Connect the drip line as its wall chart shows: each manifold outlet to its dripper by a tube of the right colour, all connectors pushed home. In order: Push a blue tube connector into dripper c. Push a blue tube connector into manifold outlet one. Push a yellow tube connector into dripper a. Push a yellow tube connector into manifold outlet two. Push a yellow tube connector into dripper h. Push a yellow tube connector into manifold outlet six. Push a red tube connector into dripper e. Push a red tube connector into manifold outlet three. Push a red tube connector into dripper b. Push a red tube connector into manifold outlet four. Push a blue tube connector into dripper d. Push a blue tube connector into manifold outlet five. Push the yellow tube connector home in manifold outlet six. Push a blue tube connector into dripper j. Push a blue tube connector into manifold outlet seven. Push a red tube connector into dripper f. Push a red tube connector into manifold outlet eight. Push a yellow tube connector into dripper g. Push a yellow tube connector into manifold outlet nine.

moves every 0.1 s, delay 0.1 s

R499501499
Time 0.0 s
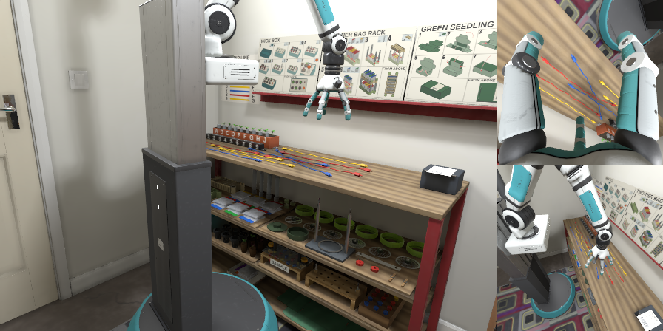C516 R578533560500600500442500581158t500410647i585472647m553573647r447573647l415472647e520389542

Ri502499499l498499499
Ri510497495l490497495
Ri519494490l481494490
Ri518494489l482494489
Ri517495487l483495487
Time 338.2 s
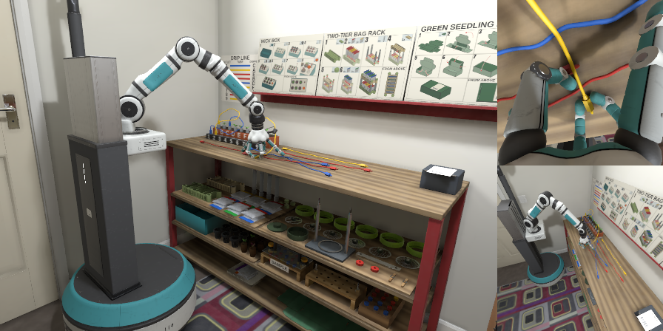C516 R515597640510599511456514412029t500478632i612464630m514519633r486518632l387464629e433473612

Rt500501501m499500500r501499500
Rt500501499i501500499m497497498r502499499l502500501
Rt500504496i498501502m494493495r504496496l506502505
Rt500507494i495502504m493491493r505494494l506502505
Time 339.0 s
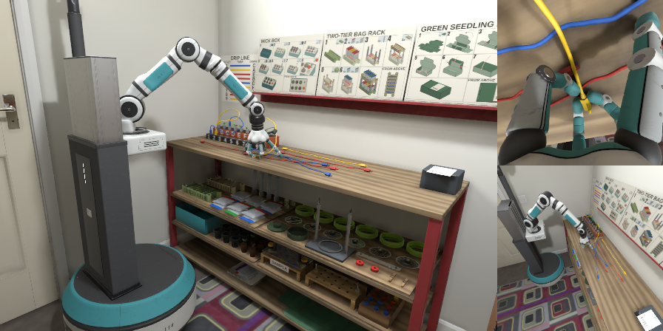C516 R515598640510599510455514411015t500487628i603467638m513513630r488510629l395466635e433473612

Rt500494505i510497491m498502502r500505503l494498495
Rt500493506i512496491m498503503r500506504l494498495
Rt500493506i511496491m497503502r501506503l493498494
Rt500495504r502505502l495498495
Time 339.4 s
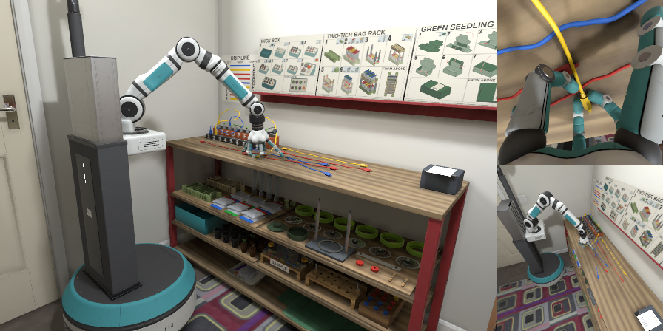C516 R515597640510599510455514412022t500482633i611464631m513515633r487513632l390464631e433473612

Rt500496502m496502500r503505501l497499497
R499500498r503505501l499500499
R499497498t500498501m496501499r504505501
R500489499t500500501
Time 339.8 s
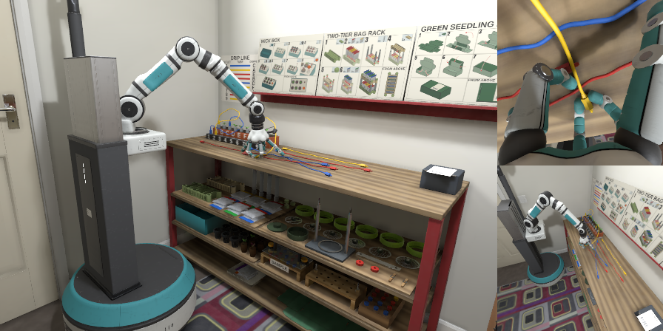C516 R515596640510599510456513411027t500478635i612463629m513517634r487517634l387464629e433472611

R501481499t500501500m495499498
R501475499t500502499m495498498r505501499
R500474499t500502498m494497497r505500498
R501479499t500502498
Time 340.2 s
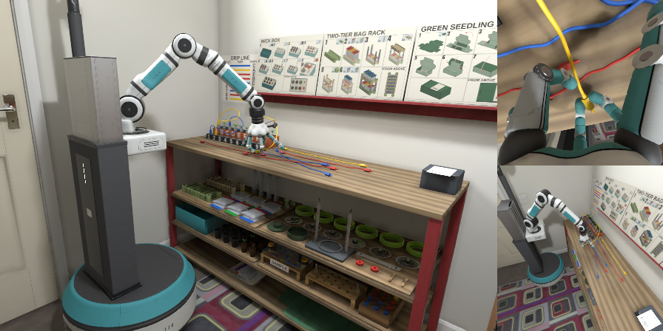C516 R515586640510599510455514412027t500479634i612463629m513518635r487518635l388464629e429468610

R501487499t500502498m494496496r505499498
R501494499t500502498m494496496r506498498
Rt500503498m494496496r506498497
R500501499m493496496r506498497
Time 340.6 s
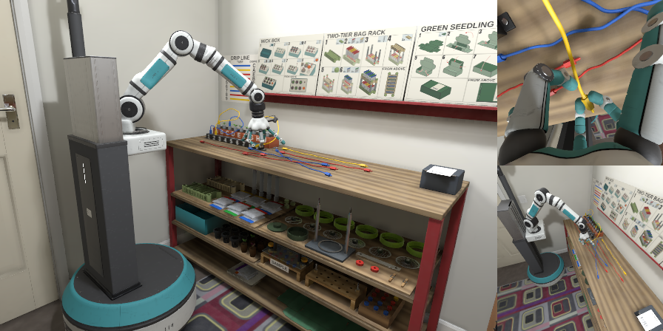C516 R515582640510599510455514411024t500481633i612463629m513517634r488517634l388464629e427467610

Rm493496496
Rm493496495
Rm493496495r507498496
R499498501502500499500
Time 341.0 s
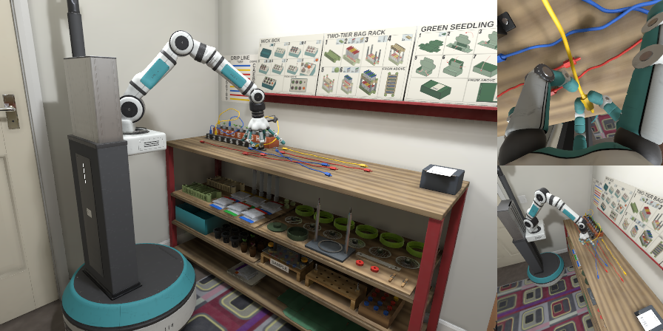C516 R515583640510599510455513411023t500482632i612463629m512516633r488516634l388464629e427467610

R497494505506499498500
R494488513511499497500m492496496
R489481521517499495500r508498497
R484477529521499493500
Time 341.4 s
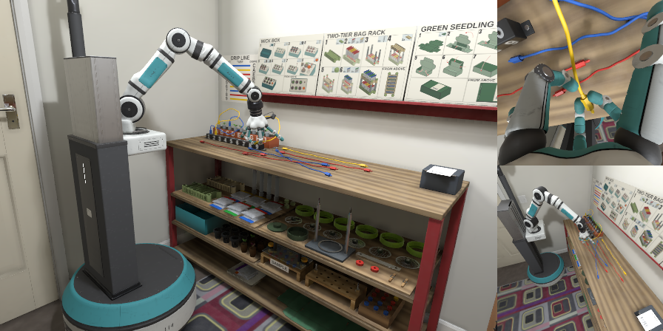C516 R513577647515596525458529414022t500482632i612463629m512515633r488515633l387464629e422463608

R481477534522499492500m492497496
R479479537521499491500t500501500
R478482538519499491500m491497496r508499496
R477485540518500492500
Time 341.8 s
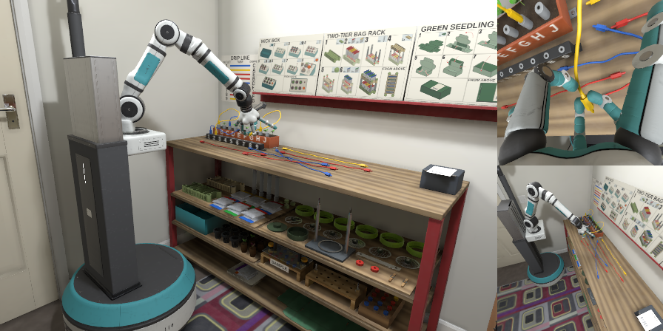C516 R504567664527581552465559427022t500482633i612463629m512515633r488515633l387464629e411456607

R477488541516500492500r509499496
R476491542514500492500t500500499r509499496
R477495543513500493500
R478498544512500494500m490498495
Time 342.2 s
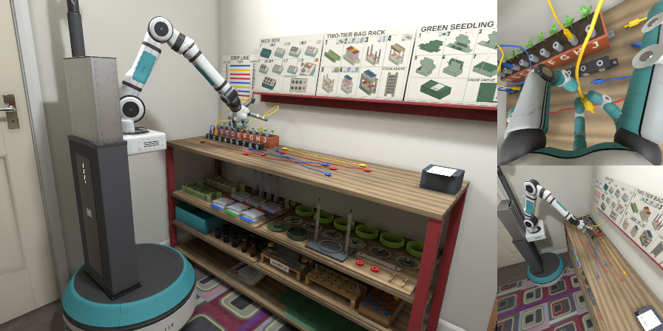C516 R495562684536565567473576441022t500481632i612463629m512515633r488515633l387464629e405454610

R481502544511500494500
R485505543510501494500t500501500r510499495
R488508542509502494500
R494513541508503493500
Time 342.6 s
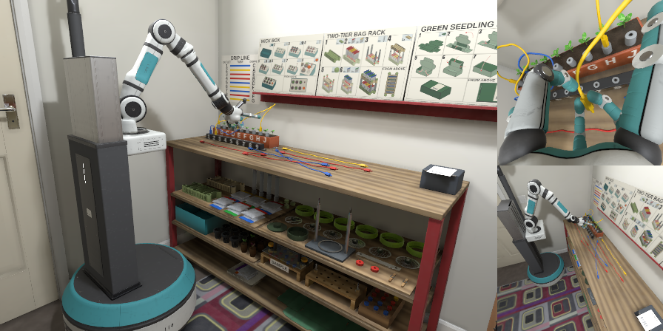C516 R488564704543551575480586453022t500481632i612463629m512515633r488515633l387464629e406456618

R499518540507505492500
R504521534505506493500
R507520525503505494500
R508516515501503496500m489499495r511499495
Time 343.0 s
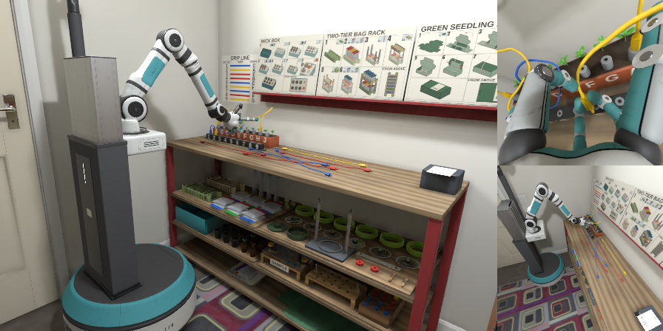C516 R490572719553541574486590460022t500482632i612463629m512515633r488515633l387464629e413464631

R505510507501502498500
R503504502
hold
hold
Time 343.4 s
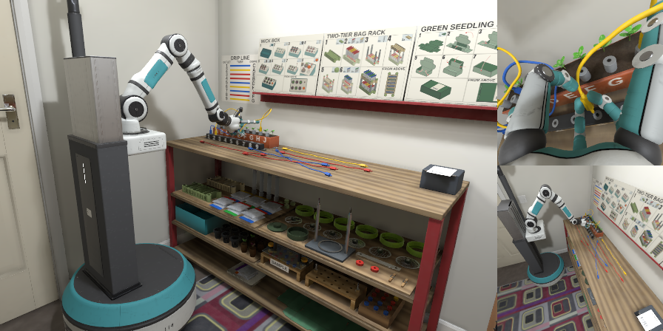C516 R491575722555540573487591461022t500482632i612463629m512515633r488515633l387464629e414467634

R500501498501499499500
R499501497503498498500
R499500496506497497500r512499495
R499499496508496496500m488499495
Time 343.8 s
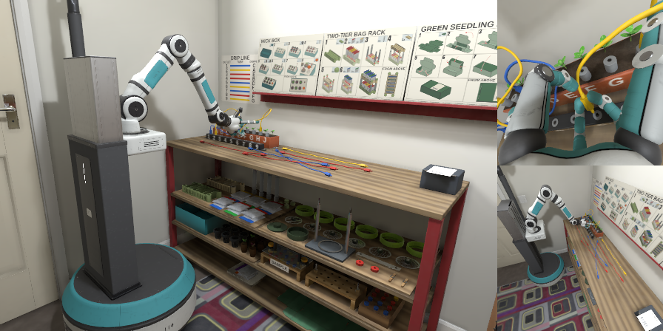C516 R491575721554535577490593464022t500482632i612463629m512515633r488515633l387464629e416468634

R499500495509495495500
R498500496509495495500
R499500497507496496500
R499500497505498498500
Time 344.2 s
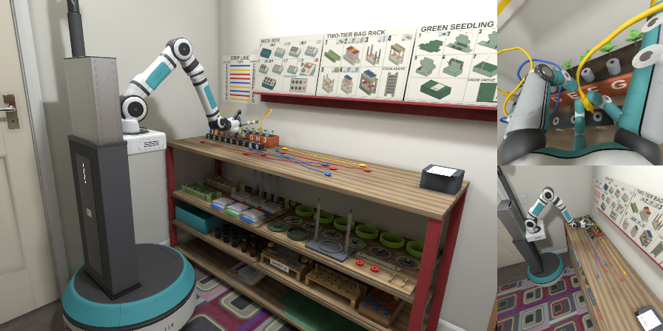C516 R490574720551522583499597475022t500482632i612463629m512515633r488515633l387464629e421472635

R500500498503499499500r513499494
Rt500500501m488499494
hold
hold
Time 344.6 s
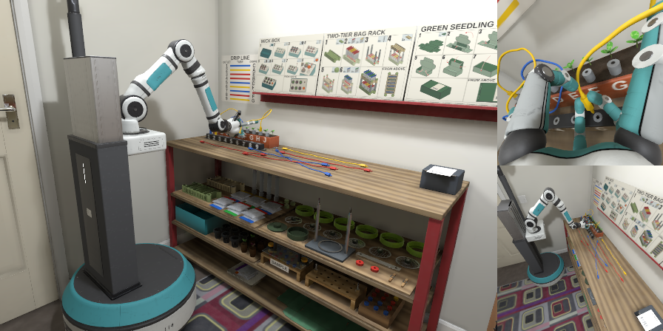C516 R490574720550520584500597477022t500482633i612463629m512515633r488515633l387464629e422472635

R500509498
R500516498t500499500
R500514499
R500508499m487499495
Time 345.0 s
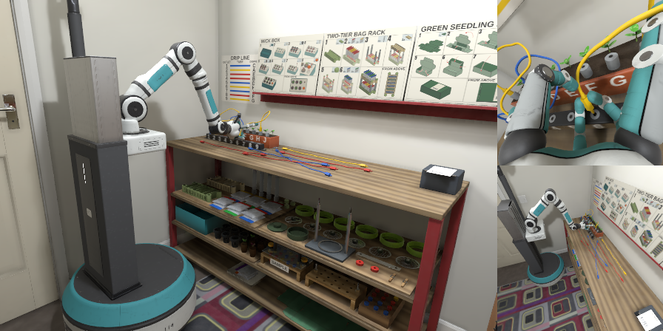C516 R490578720550520584500597477022t500481633i612463629m512515632r489514632l387464629e424475636

R500507499r513500494
R500508499m487499495
Rr513502495
Rt500501499m486500494r513503495
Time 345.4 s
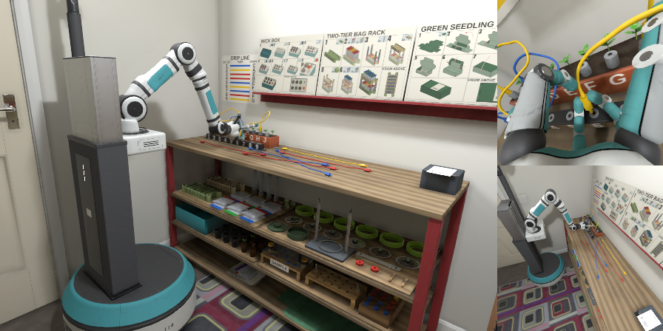C516 R490578720550521584500597476020t500481633i612463629m512513632r489512631l387464629e424475637

R500507499m486501495r513504496
Rr513505496
Rm485502495r513506497
R500505499r513507497
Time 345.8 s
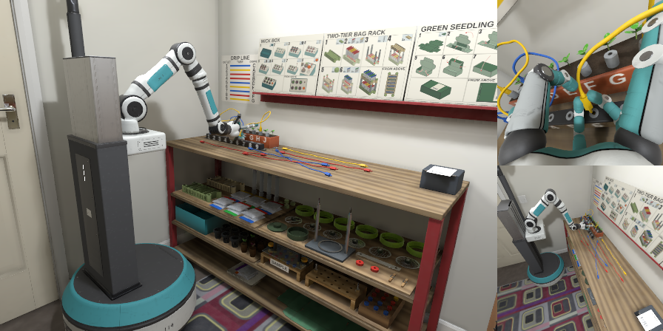C516 R490579720550521584500597476019t500481632i612463629m512514633r489511631l387464629e424475637

R500502499m485502494
R500498499m485502494r514508497
R499494499
R499493498
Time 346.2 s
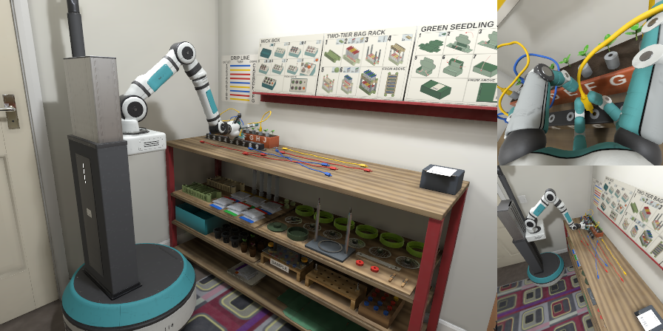C516 R490577720550521584499597477024t500482632i612463629m512518634r488517633l387464629e423474636

R500493498
Rt500500501
Rm485497492r514500494
Rr514499494
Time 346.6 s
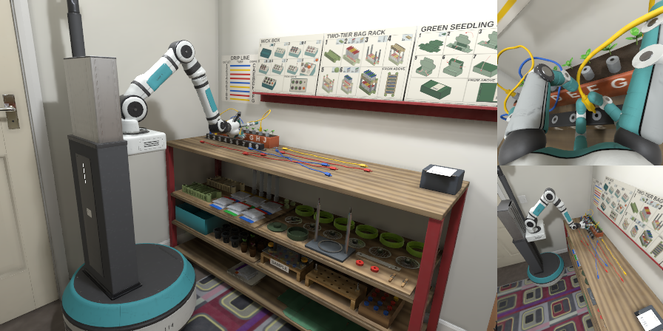C516 R490575720550520584500597477025t500482633i612463629m512518634r488519634l387464629e422473635

Rm485496492r515498494
Rm485496492
Rt500499500r515497493
R500500499499499501500m485495492
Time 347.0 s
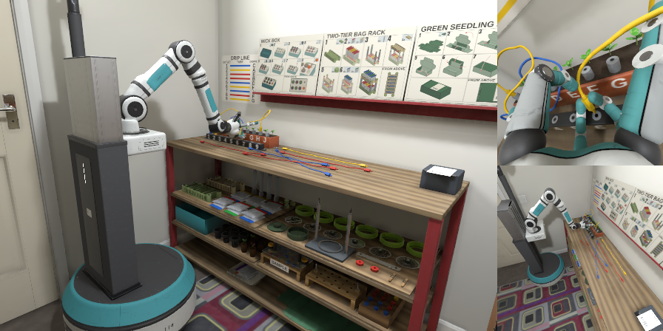C516 R490575720550520584500597477025t500482633i612463629m512517633r489519634l387464629e422473635

R501501500498499502500m485495491r515496492
R502501500496499503500r515496492
R501502501493499505500m484495491r514495492
R501502502493499505500
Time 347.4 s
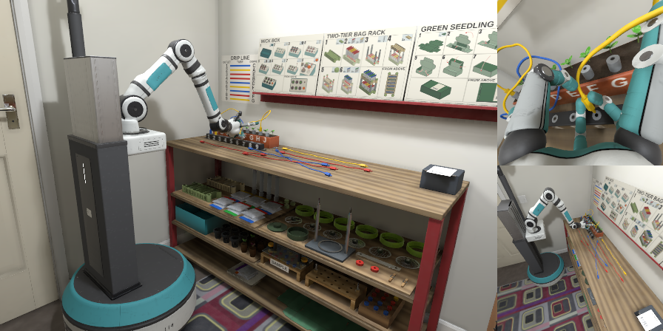C516 R490576721548527583495596471024t500481633i612463629m511516633r489517634l387464629e421471634

R501502502494499505500r515495492
R501502500495499503500t500501500m485495492
R501501499
R501501499499500501500r515496491
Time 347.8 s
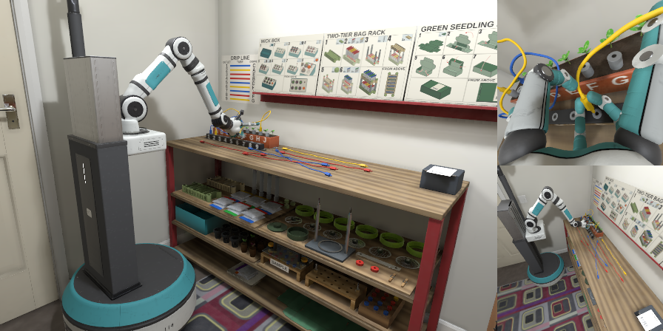C516 R490577721545535582491593465023t500481633i612463629m511515632r488516633l387464629e419470633

Rt500501499
Rt500502499
Rr516496491
Rt500502499
R500503499m485497492
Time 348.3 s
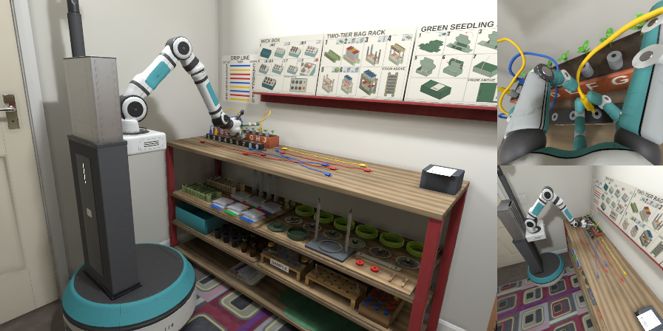C516 R490577722545536582490593464022t500481633i612463629m511515632r488516633l387464629e419470633

R501507498
R501508498
R501507499r516495491
R500505499t500502498
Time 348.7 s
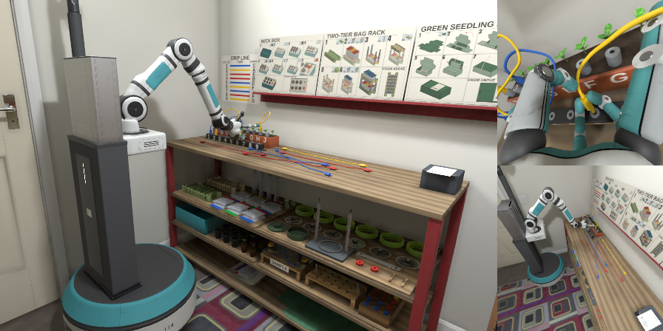C516 R490579721545536582491593464022t500481633i612463629m511515632r488515633l387464629e421471634

R500505499r516496491
hold
Rr516499491
Rm484498492
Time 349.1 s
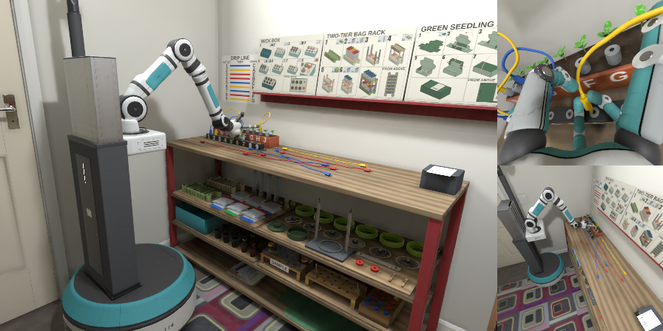C516 R490580721545536582490593464019t500482632i612463629m512514632r489512632l387464629e421472634

Rr516500492
Rr516501493
Rt500500501
R500502499m483499492r516502493
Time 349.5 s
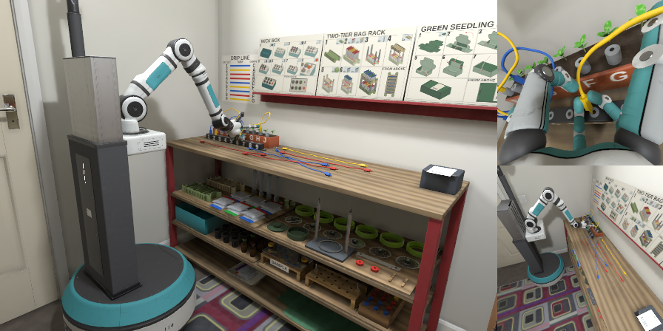C516 R490580721545537581490593464019t500482632i612463629m512514632r489512631l387464629e421472634

R500499499t500499501r516503494
R501494499502500499500
R501488499502500498500r516503494
R502483500502499497500t500499501
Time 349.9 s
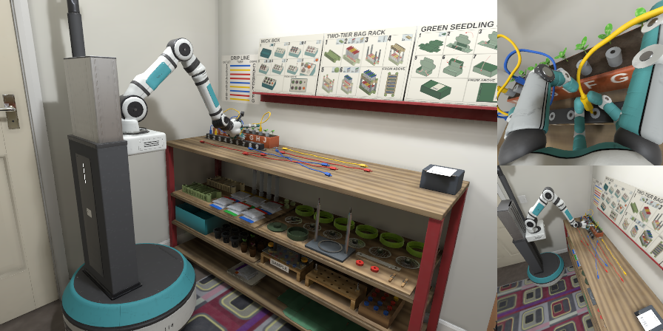C516 R491577722545535582491593465021t500482632i612463629m511516633r489514632l387464629e420470634

R503479502503499496500r517502494
R506477505504499495500t500499501r517502494
R509477508504499495500
R513479511504499495500
